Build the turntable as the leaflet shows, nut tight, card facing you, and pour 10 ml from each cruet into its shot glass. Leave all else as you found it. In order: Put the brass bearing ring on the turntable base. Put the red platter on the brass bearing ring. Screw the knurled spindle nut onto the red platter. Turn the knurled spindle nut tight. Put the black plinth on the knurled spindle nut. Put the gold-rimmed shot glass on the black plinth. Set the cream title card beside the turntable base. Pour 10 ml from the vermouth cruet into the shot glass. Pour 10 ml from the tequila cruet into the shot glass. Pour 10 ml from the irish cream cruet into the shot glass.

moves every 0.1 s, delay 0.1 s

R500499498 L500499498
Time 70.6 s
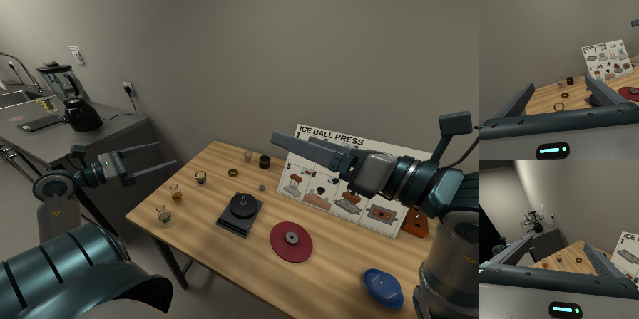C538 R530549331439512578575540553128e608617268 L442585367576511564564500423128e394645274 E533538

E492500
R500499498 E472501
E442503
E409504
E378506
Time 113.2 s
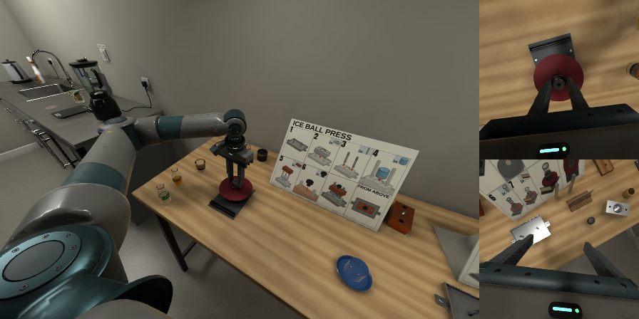C538 R658595237532594512535500406128e647554148 L497629376499600501411499545038e413566364 E533538

L499499499500424500500
L500499499500425500500e503501501
L500499499500425500500
L499500499500425500500
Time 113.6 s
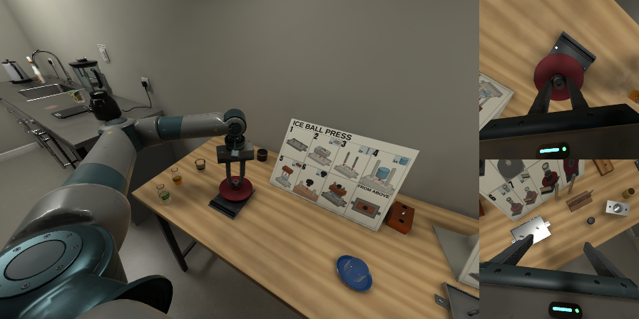C538 R658595237532594512535500406128e647554148 L497629376499600500407499463038e414567364 E533538

L499500499500424499500
L499500499500424499500
L499499500500424499500e501501500
L499499500500425500500
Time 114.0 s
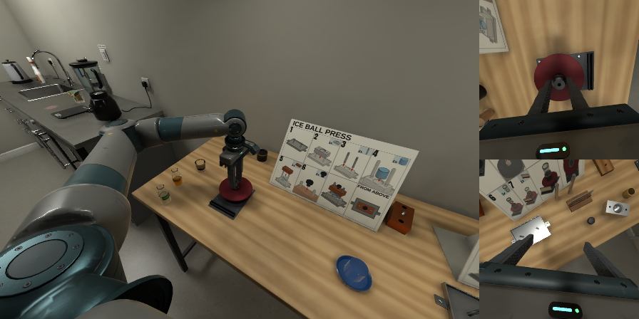C538 R658595237532594512535500406128e647554148 L497629376500600500456499410038e413568364 E533538

L499499500500425500500
L499499499500425500500
L499499499500424500500
L499499499500424500500e500501500
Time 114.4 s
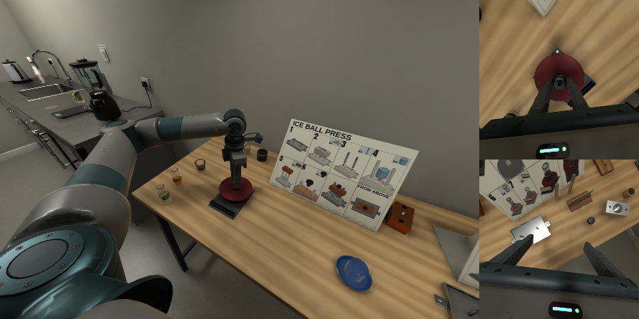C538 R658595237532594512535500406128e647554148 L497629376500600499538499408038e413568364 E533538

L499499499500424500500
L499499499500425500500
L499499499500425500500
L499500500500425500500
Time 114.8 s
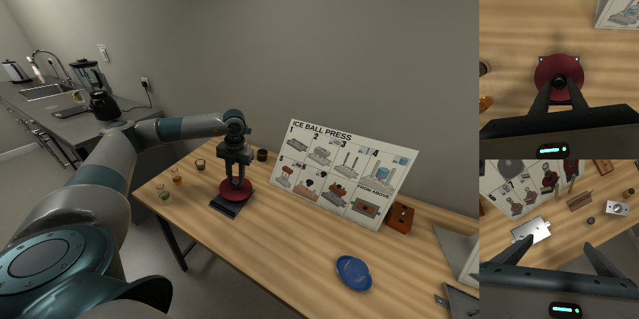C538 R658595237532594512535500406128e647554148 L497629376500600499597500478038e413569363 E533538

L500500500501424500500
L500499500501424500500e503501501
L500499499500424500500
L499499499500429500500
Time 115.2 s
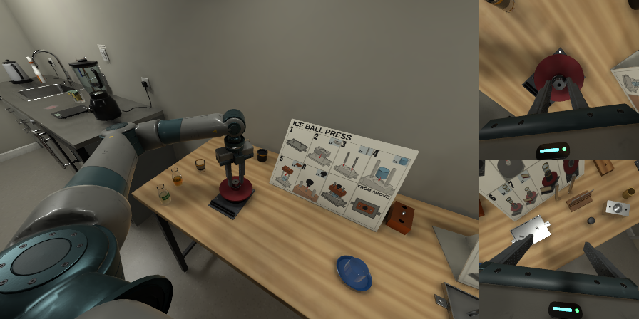C538 R658595237532594512535500406128e647554148 L497629376500600500581500558038e413570363 E533538

L499499499500448500500
L499499500500471500462
hold
L499500500
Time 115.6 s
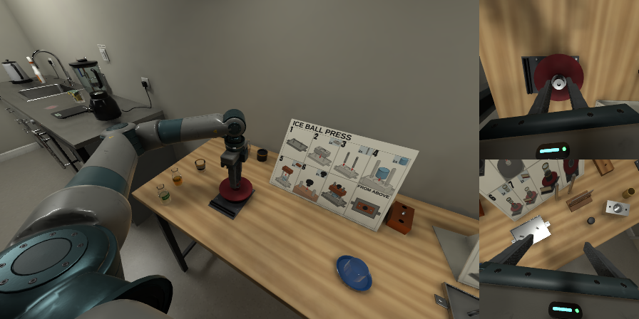C538 R658595237532594512535500406128e647554148 L497629376500600500538500592025e413571363 E533538

hold
L499500500500504500500
L499500500500524500500
L499500500500546500500
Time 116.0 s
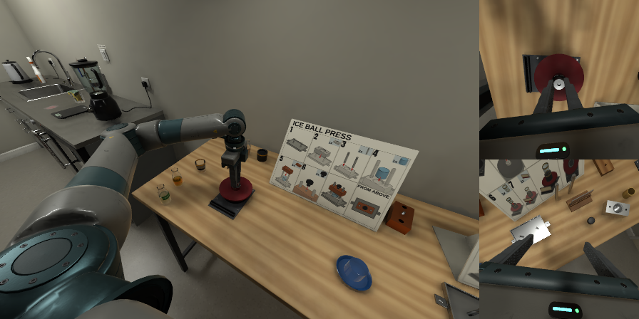C538 R658595237532594512535500406128e647554148 L497629376500600500539500592025e413571363 E533538

L499500500500564500500e501496501
L499500500500572500500
L499500500500575500500
L499500500500576500500
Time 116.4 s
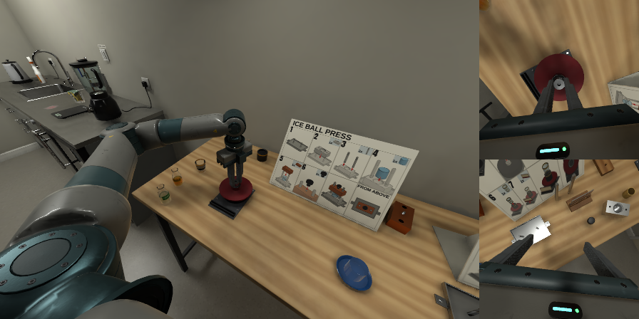C538 R658595237532594512535500406128e647554148 L497629376500600500588500547025e413569364 E533538

L499500500500576500500
L499500500500575500500
L499500500500575500500e501495501
L499500500500575500500
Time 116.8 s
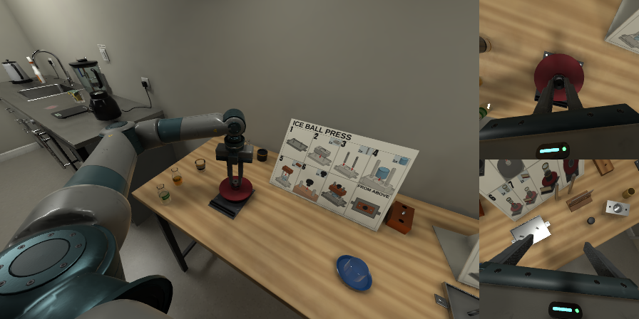C538 R658595237532594512535500406128e647554148 L497629376500600500597500475025e413569364 E533538

L499500500500576500500
L499500500500576500500
L499500500500576500500
L499500500500576500500
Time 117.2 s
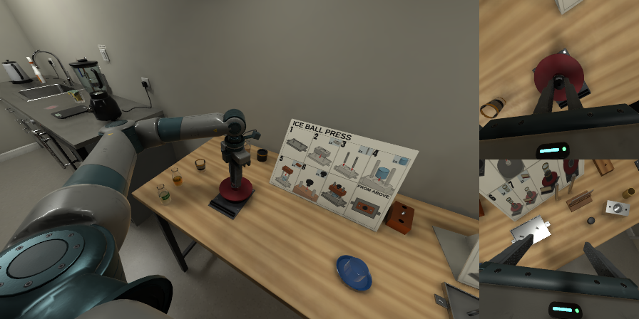C538 R658595237532594512535500406128e647554148 L497629376500600499536499407025e413568364 E533538

L499500500500576500500
L499500500500575500500e501496501
L499500500500575500500
L499500500500575500500
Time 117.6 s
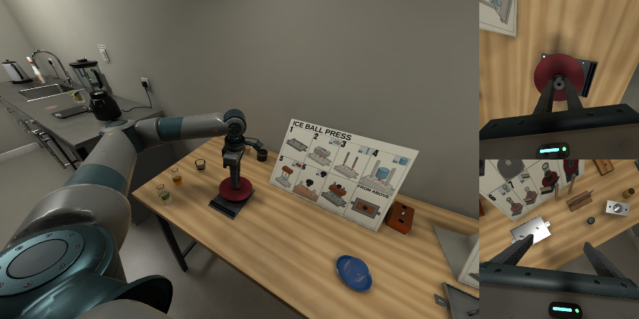C538 R658595237532594512535500406128e647554148 L497629376500600499454499411025e413567364 E533538

L499500500500576500500
L499500500500576500500
L499500500500576500500
L499500500500576500500e502496501
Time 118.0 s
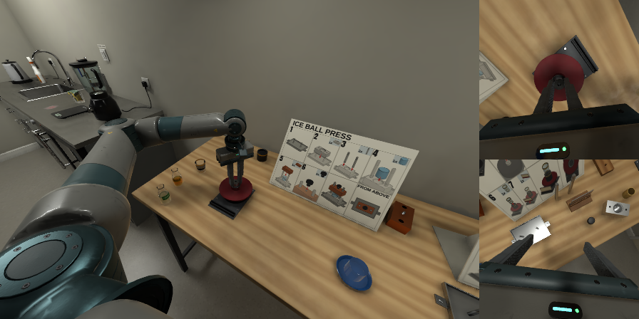C538 R658595237532594512535500406128e647554148 L497629376500600500403499476025e413567364 E533538

L499500500501575500500
L499500500501575500500
L499500500500575500500
L499500500500572500500
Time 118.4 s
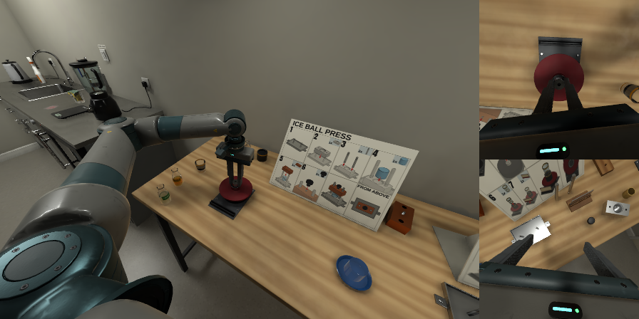C538 R658595237532594512535500406128e647554148 L497629376500600500417500556025e413566364 E533538

L499500500500552500500
L499500500501530500500
hold
hold
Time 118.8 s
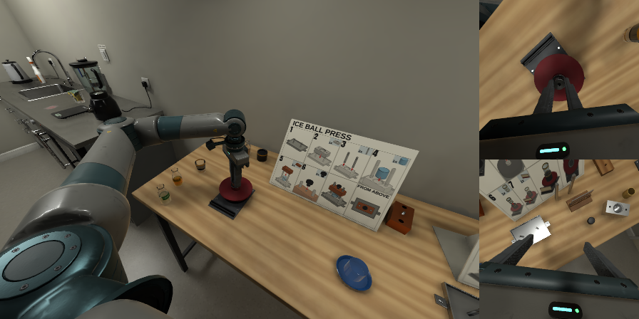C538 R658595237532594512535500406128e647554148 L497629376500600500460500592025e413566364 E533538

hold
hold
L499500500500500500513
hold
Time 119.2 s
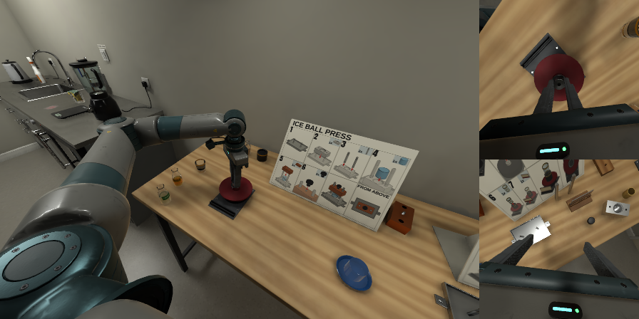C538 R658595237532594512535500406128e647554148 L497629376500600500461500592026e413566364 E533538

hold
hold
L499499499501487500500
L499499499501465500500e502497501
